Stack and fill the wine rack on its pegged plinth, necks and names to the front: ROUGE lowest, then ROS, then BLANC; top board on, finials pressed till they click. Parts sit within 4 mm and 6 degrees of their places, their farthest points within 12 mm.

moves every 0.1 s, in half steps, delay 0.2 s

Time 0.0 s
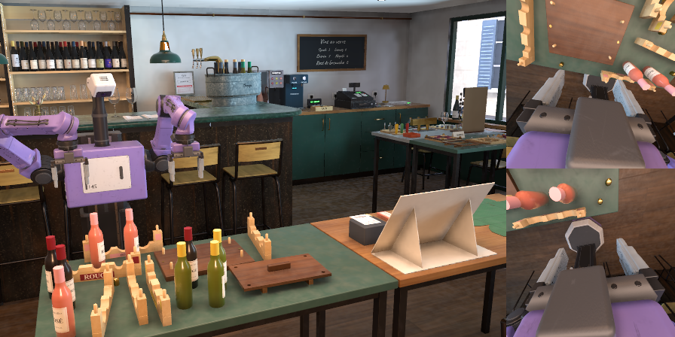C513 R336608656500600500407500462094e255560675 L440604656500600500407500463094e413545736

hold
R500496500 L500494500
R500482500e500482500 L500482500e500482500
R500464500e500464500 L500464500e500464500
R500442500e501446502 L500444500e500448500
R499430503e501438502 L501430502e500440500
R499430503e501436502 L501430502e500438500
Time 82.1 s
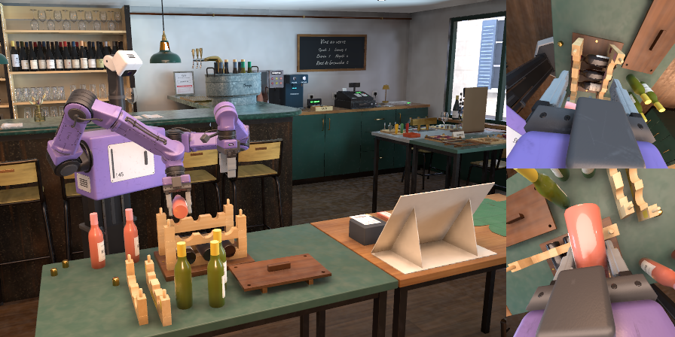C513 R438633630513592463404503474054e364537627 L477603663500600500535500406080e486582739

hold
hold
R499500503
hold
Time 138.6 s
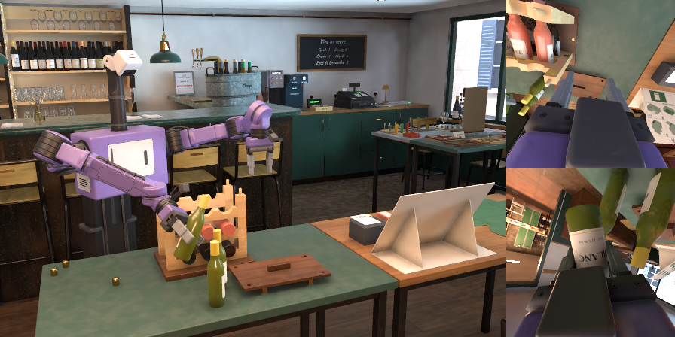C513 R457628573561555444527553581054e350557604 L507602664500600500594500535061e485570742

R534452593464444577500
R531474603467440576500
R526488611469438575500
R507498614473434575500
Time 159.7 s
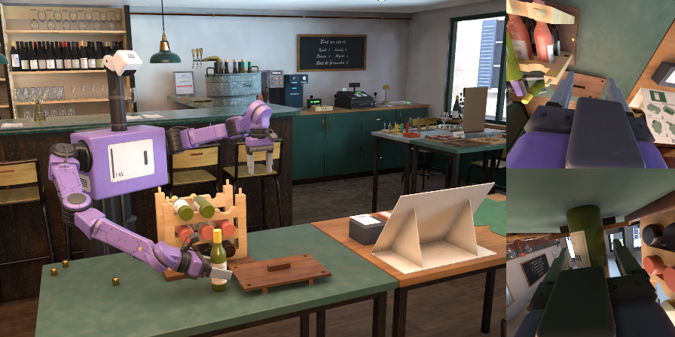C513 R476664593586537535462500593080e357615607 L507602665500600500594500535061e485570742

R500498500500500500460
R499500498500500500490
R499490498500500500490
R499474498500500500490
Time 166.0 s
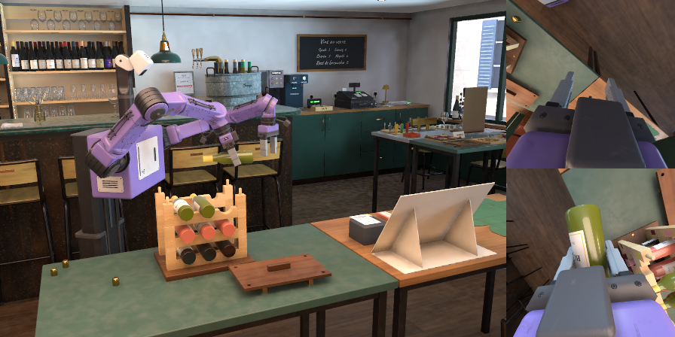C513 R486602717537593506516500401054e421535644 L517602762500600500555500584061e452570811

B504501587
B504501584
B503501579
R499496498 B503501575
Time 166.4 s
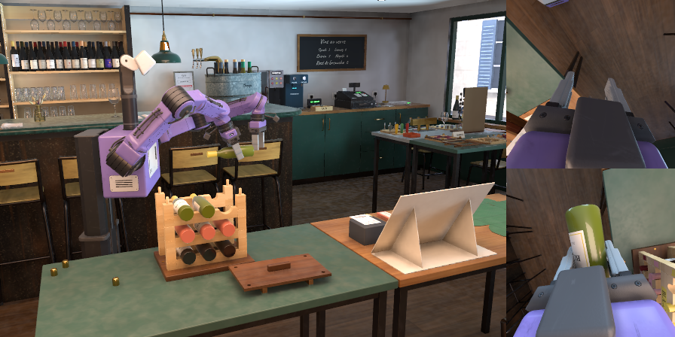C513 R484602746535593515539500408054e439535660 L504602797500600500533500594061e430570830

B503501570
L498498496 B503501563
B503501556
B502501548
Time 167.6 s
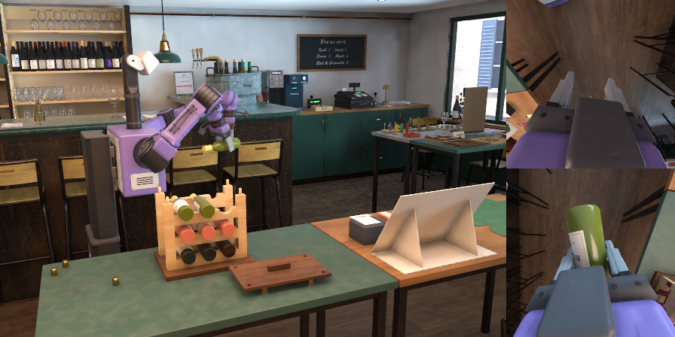C513 R472602785528593526567500426054e459535689 L473602839500600500500500600061e393570846

L506504503 B537500479
R510502502 B546499472
R507500496 L508502498 B554498470
B560498466
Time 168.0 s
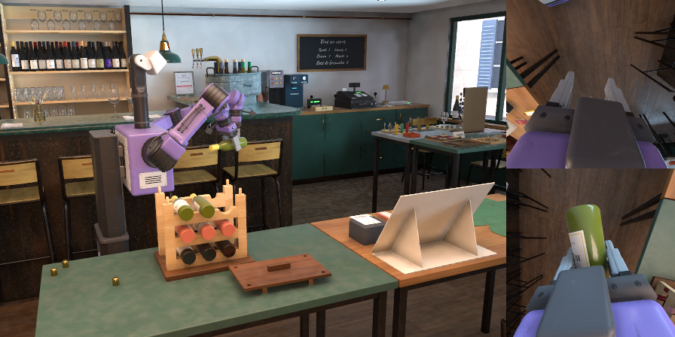C513 R485602789528593525566500425054e470535692 L487602843500600500501500600061e407570851

B566497466
L502500499 B571497466
B574496465
B576496467
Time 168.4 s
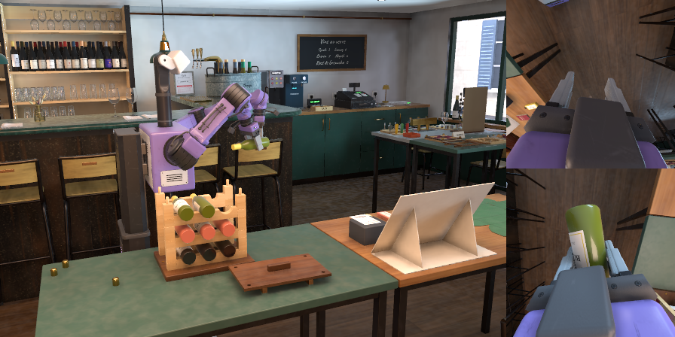C513 R513602789530593523560500420054e491535694 L520602843500600500509500600061e441570857

B576496468
B575496471
B572496472
B568496475
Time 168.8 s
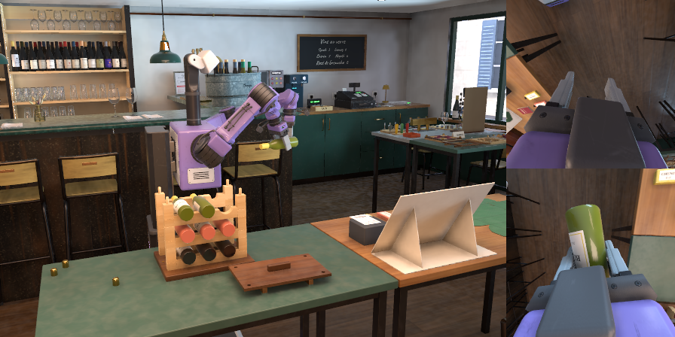C513 R547602788532593520553500415054e516535696 L559602841500600500518500598061e480570862

B563497479
B556497483
R496496500 L494496501 B548498486
B539498489
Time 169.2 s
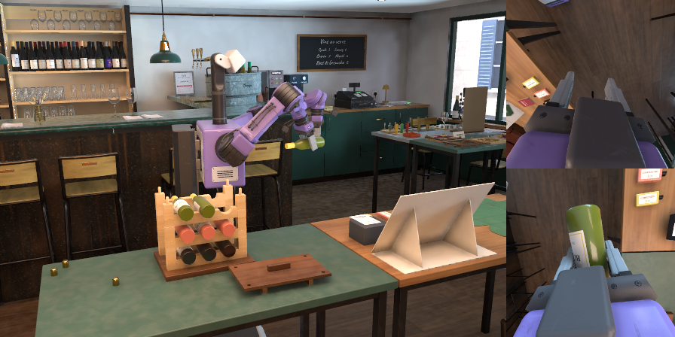C513 R575602785533593518547500412054e537535695 L591603837500600500525500597061e514570864

B530498493
B520498495
R493494499 B510498499
B502498498
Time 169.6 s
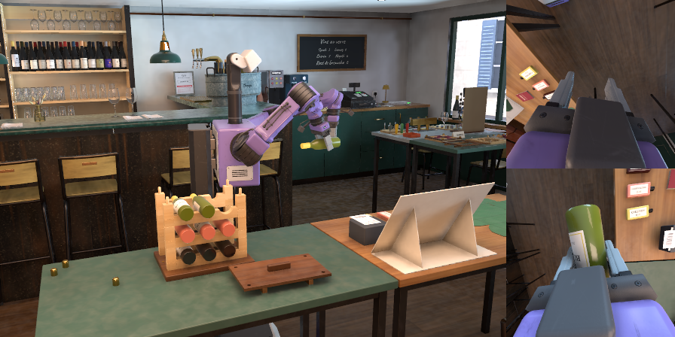C513 R589603784533593517544501410054e549535695 L606602835500600500528500596061e530570864

B498498492
B497498483
B497498473
R503498494 L503500494 B497498467
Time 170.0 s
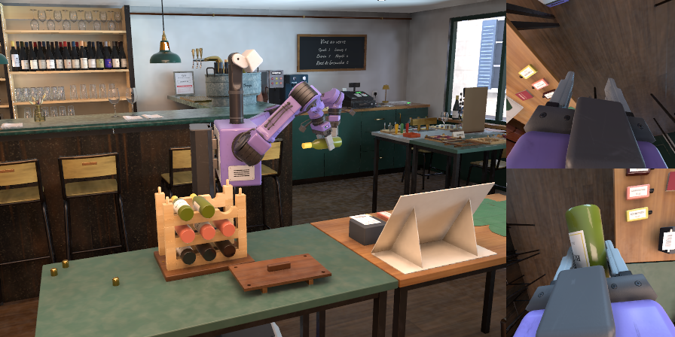C513 R589602783534593516543500410054e548535694 L606602834500600500529500596061e531570864

B496499461
B495499456
L497498499 B493499450
B492499444
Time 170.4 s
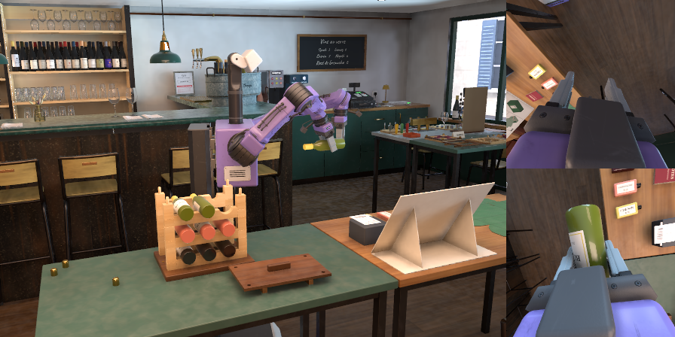C513 R591602770535593513534500406054e541535686 L613602820500600500538500592061e541570857

R496496497 B491499437
L500500496 B491499430
B491499425
R498496496 B490499421
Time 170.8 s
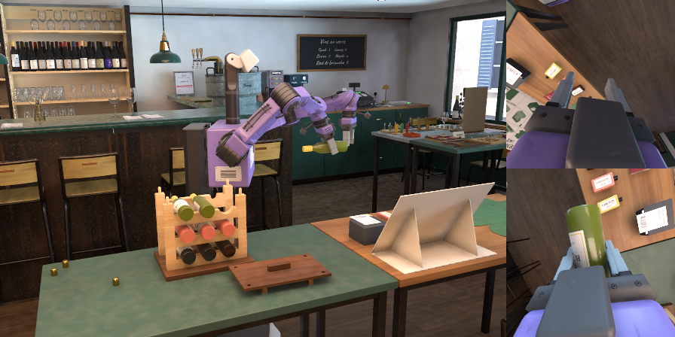C513 R589602751537593507519500402054e527535676 L619602797500600500552500585061e553570844

B489499417
L497498499 B489499412
B488499407
B488500404
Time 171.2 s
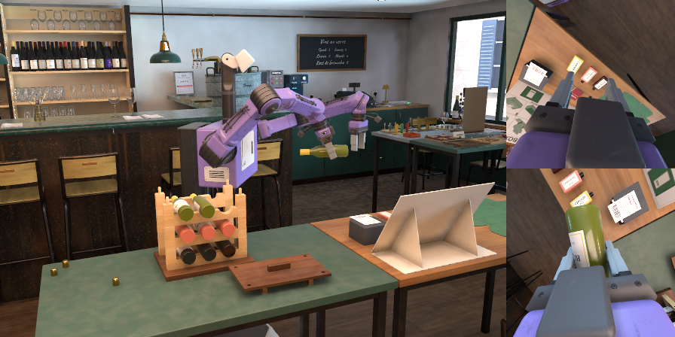C513 R583602726538593499498500400054e506535666 L621602764500600500569500573061e567570825

B487500402
B488500399
B487500400
B487500399
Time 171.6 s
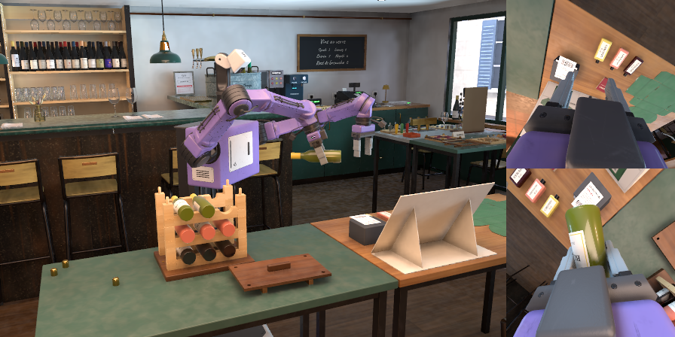C513 R569602699536593490473500404054e480535660 L616602726500600500585500553061e578570798

B486500400
B486500399
B486500401
B487500402
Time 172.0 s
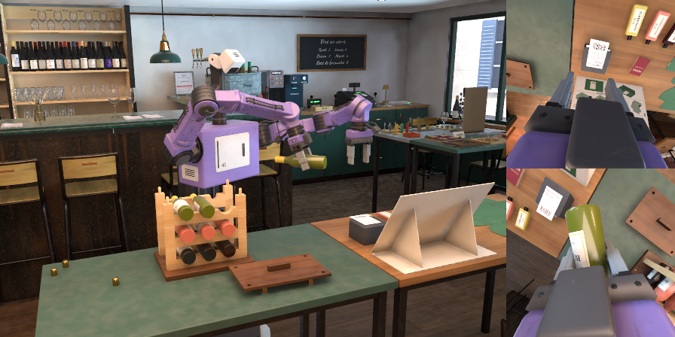C513 R548602676533593481450500414054e452535660 L600602690500600500595500530061e582570770

B487500406
B487499409
B488499413
B489499416
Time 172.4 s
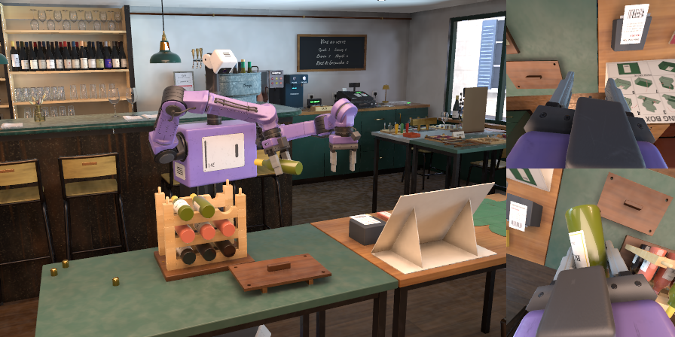C513 R523602659527593474430501428054e426535668 L577602661500600500600500506061e579570742

B489499421
B490499427
B491499432
L502498504 B492499438
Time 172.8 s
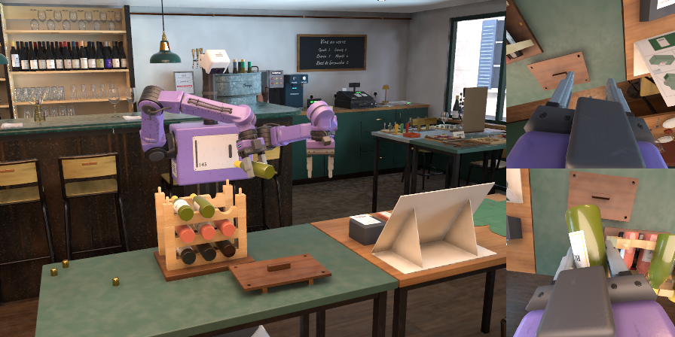C513 R499602651521593469417500445054e406535679 L553602641500600500599500485061e571570720

B492499446
B493499452
R502496504 B494498459
B495498466
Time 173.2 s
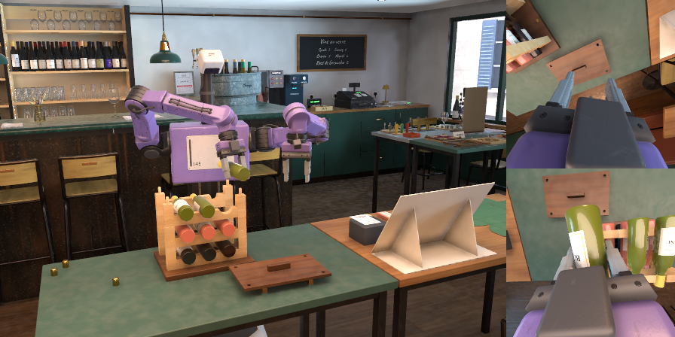C513 R481602648516593466409500458054e393535689 L533602630500600500596500471061e563570705

R503498501 L501500502e502508499 B496498473
R503498501 B497498481
L504500503 B498498489
R503498501
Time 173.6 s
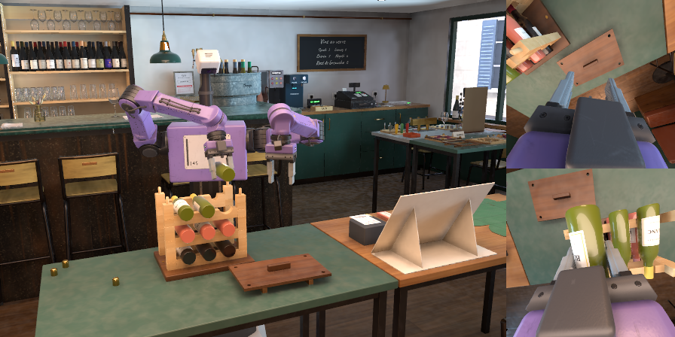C513 R472602647514593465406500465054e387535696 L521602625500600500593500463061e558570698

hold
hold
R501496502
R499496503
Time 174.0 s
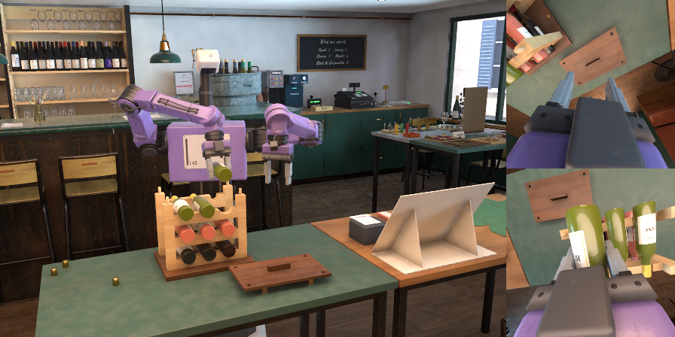C513 R471602647513593465406500466054e387535697 L521602625500600500593500462061e557571697

hold
hold
hold
hold
hold
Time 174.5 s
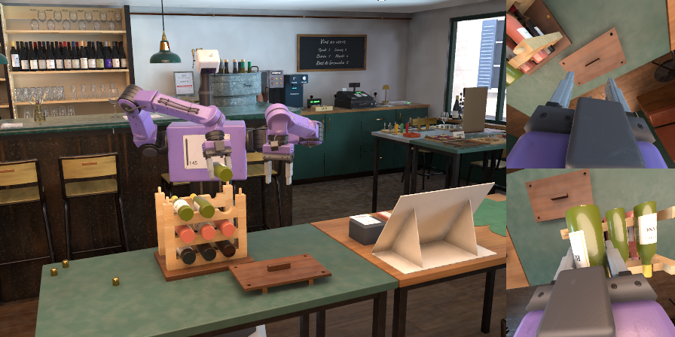C513 R472602647513593465406500466054e387535697 L521602625500600500593500462061e557571697

R500506500 L499506498500492500500 B500500500
R501516497 L500514496500482500500
R503536492 L500528491500462500500
R505552488500498500500 L499544485500444500500
R503564485 L499558480500428500500
R503568485 L497566477500416500500e494516492
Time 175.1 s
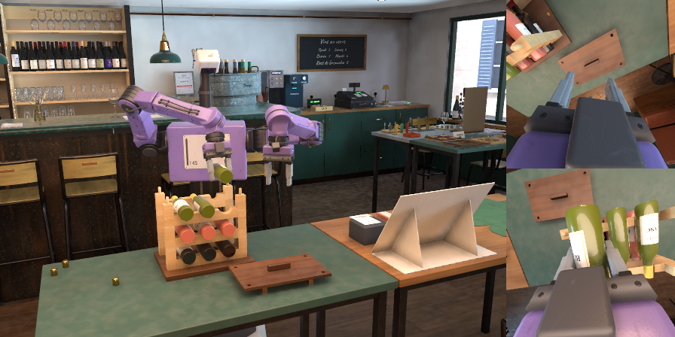C513 R472605647513593465406500466054e388537695 L521604625500600500596500472061e557571697

R502556490500498500500 L498572474498408501500e492516488
R503540496 L498572474498406501500e492522488
R502522499 L498574474498404501500
L499574476500404500500
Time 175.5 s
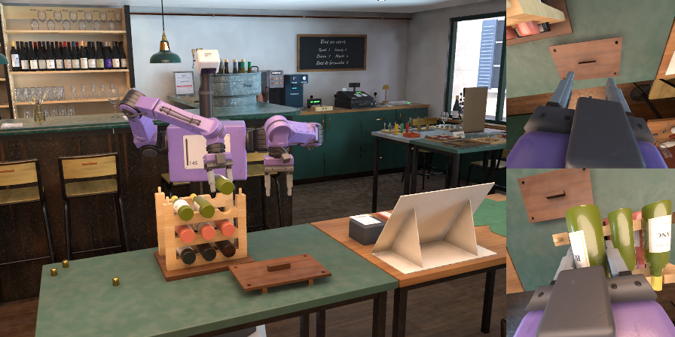C513 R472615644514593465406500465054e390540692 L521614621500600500599500514061e556573696

L498574474500404500500
R498498501 L498574474499404498500
L498574474499404498500e482520487
L498574474499404498500
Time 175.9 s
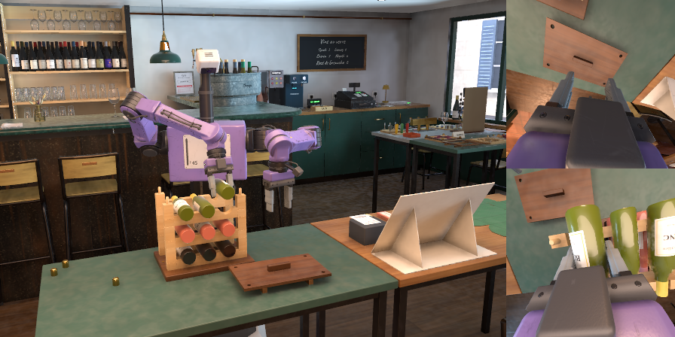C513 R473617644514593465407500464054e390541691 L521625617500600500581500559061e554576694

L499574476498404501500
L498576474498404501500
L498574474498404501500
L498574474500406500500
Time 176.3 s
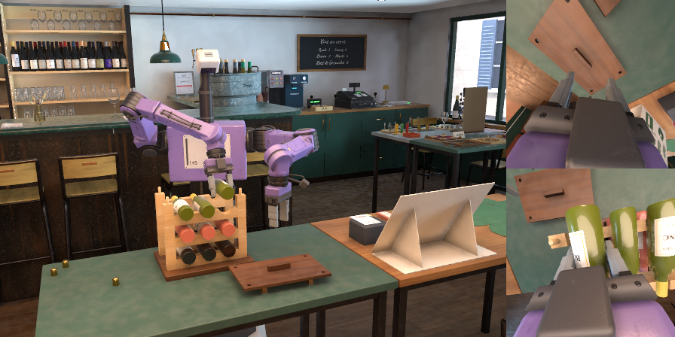C513 R472617644514593465407500464054e390541691 L520636613500600500543500590061e550578691

L499570476500410500500e467528479
L500562478500418500500
L500550482497432499500
L500538487497450499500
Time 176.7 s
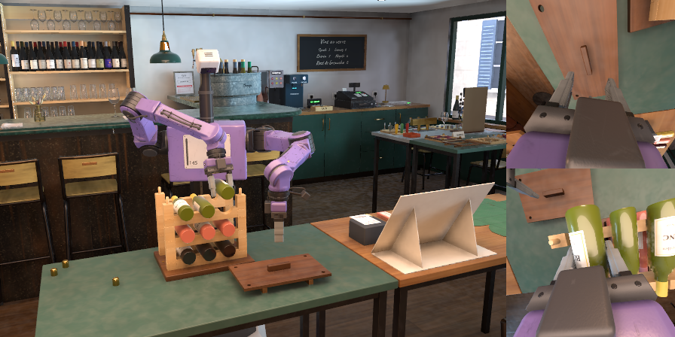C513 R472617644514593465407500464054e390541691 L520647609500600500496500600061e545582688

L498522492497470499500
hold
L500504500500494500500
hold
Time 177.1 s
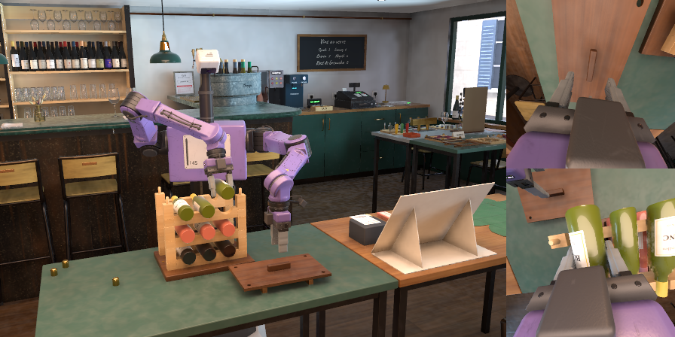C513 R472617644514593465407500464054e390541691 L520653607500600500470500595061e543584687

hold
hold
R499506503 L498512501
R499516503 L498526501
R499532503 L499552503
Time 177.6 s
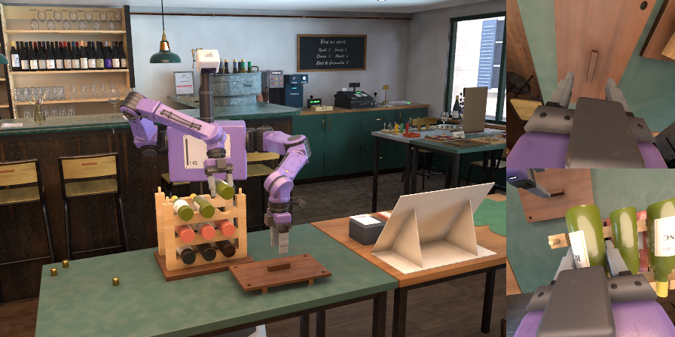C513 R472617644514593465407500464054e390541691 L520654607500600500469500595061e543584687

R498542501 L499572503500498500500
R498550501 L499580503
R499550503 L497574504
R499544503 L497558504
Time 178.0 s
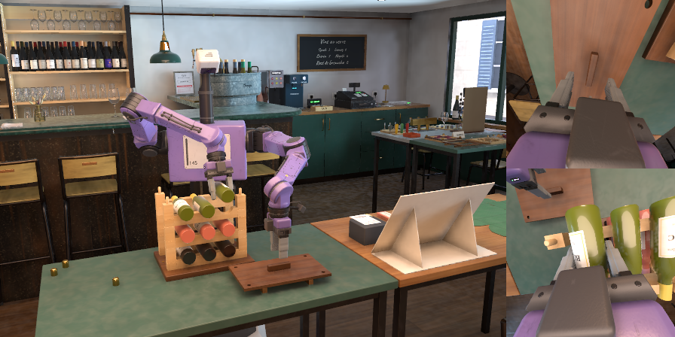C513 R472622644514593465407500464054e391543690 L520661607500600500468500595061e541588686

R499536503 L499540503
R499526503 L499524503e497522499
R499516503 Le500516500
R499508503
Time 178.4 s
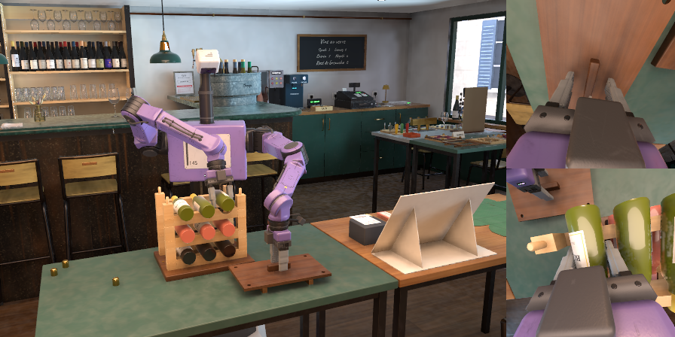C513 R472629644514593465407500464054e392545688 L520670607500600500468500595061e540591686

hold
hold
hold
R500500500500500500510 L498498501500500500460
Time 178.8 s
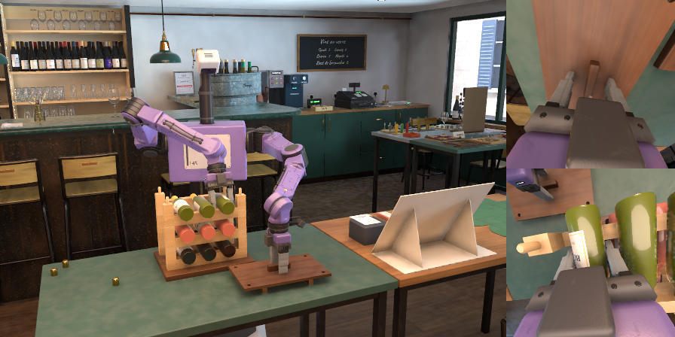C513 R472631644514593465407500464054e392546688 L520671607500600500468500595061e540593686

R500500500500500500507 L500498500500500500460
L500498500500500500460
L500500500500500500480
hold
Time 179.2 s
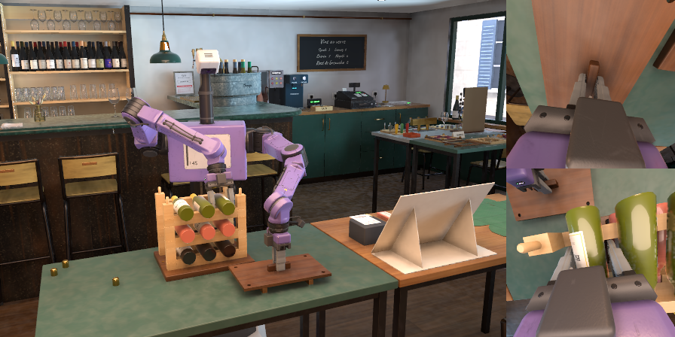C513 R472631644514593465407500464061e392546688 L520671608500600500468500595016e540593686

hold
R500498500 L500498500
R499486503 L500486500
R497468506 L500468500
R488442511500502500500e480468522 L500434500
R474418516502504499500e466458529 L498400501
